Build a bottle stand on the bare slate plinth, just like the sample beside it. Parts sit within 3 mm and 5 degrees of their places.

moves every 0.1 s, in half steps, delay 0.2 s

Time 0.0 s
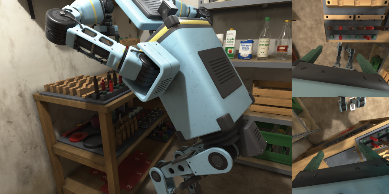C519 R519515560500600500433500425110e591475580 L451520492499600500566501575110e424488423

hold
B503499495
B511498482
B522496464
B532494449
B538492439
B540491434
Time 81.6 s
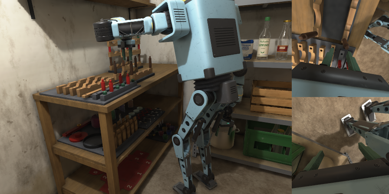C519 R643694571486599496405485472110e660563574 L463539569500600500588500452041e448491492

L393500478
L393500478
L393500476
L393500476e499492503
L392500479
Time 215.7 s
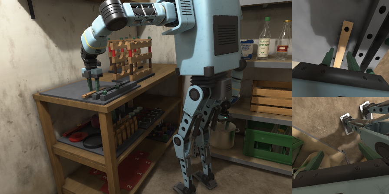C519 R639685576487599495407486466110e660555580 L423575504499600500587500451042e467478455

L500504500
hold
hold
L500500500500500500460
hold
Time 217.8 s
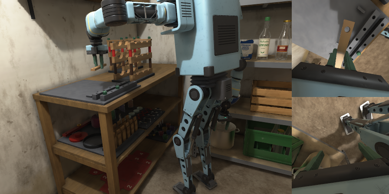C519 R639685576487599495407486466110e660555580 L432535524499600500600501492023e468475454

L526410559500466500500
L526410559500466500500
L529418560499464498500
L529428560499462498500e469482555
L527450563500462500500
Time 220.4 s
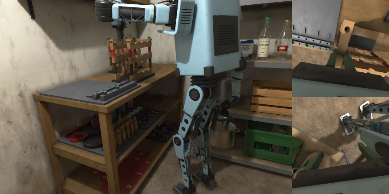C519 R639685576487599495407486466110e660555580 L457509579499600499548501588023e450468503

L501512502
L500508500
L500506500
L500504500
hold
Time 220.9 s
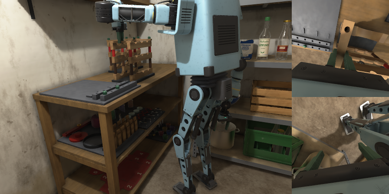C519 R639685576487599495407486466110e660555580 L457511580499600499548501588023e450469503

hold
L500504500500502500518
hold
L500504500500500500500
hold
L500498500
L500492500
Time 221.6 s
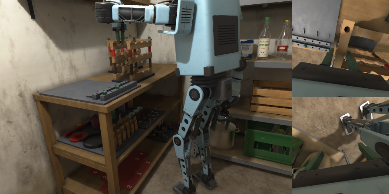C519 R639685576487599495407486466110e660555580 L457512580499600499548501588041e450469504

L500484500
L500474500
L500468500
L501474496500502500500
L501486489500506500500
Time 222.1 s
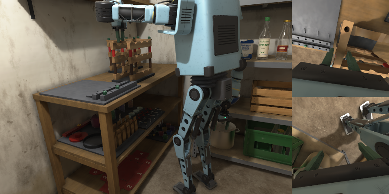C519 R639685576487599495407486466110e660555580 L457508580499600499548501588041e450467504

L499496477500516500500
L499498463500524500500
L501500448500530500500
L500500439500536500500
L500502437500538500500
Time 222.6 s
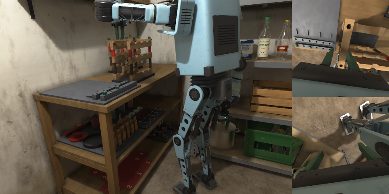C519 R639685576487599495407486466110e660555580 L457505572499600500562501578041e450468497

L500502437499538498500
L500500437499538498500
L500500437500538500500
L500500437500538500500
L500502437500538500500
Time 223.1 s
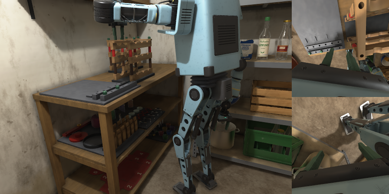C519 R639685576487599495407486466110e660555580 L457505557500600500584500555041e454470480

L498510440500536500500
L498522440498536501500
L500542437498538501500
L500560437500538500500
L500572437500538500500
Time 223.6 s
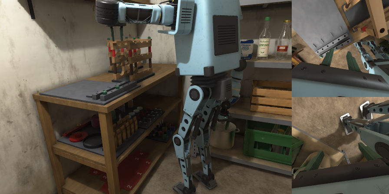C519 R639685576487599495407486466110e660555580 L457508540500600500597501523041e461473463

L500576437500538500500
L498576440500538500500e550512443
L498576440500538500500
L498576440500538500500
L500576437500536500500
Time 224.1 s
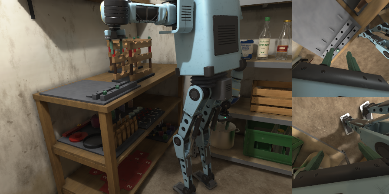C519 R639685576487599495407486466110e660555580 L457530522500600500599500484041e475476446

L500576444500534500500
L498576451500530500500
L497576463500522500500e517500487
L499574475500516500500e503504497
L500564485500510500500e495506504
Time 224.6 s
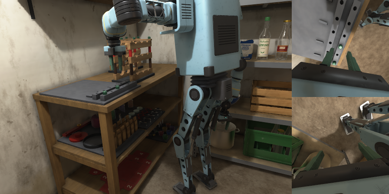C519 R640685576487599495407486466110e660555580 L456549508501600500591499458041e484475438

L500552494e486500510
L499532498e488500510
L500518500
L500508500
hold
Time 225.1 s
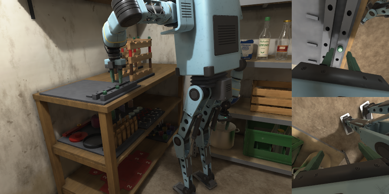C519 R639685576487599495407486466110e660555580 L456563506501600500588499452041e482475440

L500500500
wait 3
L500502500
L498510501501500502500
L498520501
L500524500
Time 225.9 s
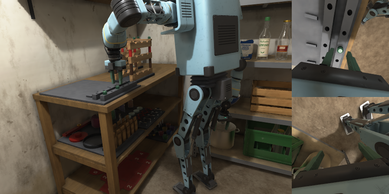C519 R639685576487599495407486466110e660555580 L456564506500600500588500452041e482475440

L500524500
L500518500
L500512500
hold
hold
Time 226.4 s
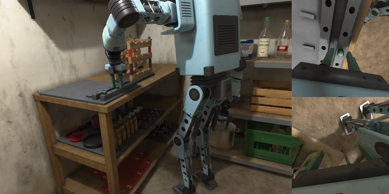C519 R639685576487599495407486466110e660555580 L456569506500600500588500452041e479476442

L500500500500502500460
hold
hold
hold
hold
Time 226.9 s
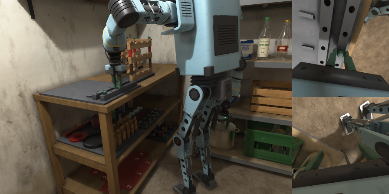C519 R639685576487599495407486466110e660555580 L456570506500600500587500452021e479476442

hold
L500494500
L500484500
L500458500
L499434504e525500480
L498416515e519504486
L495408533e500504500
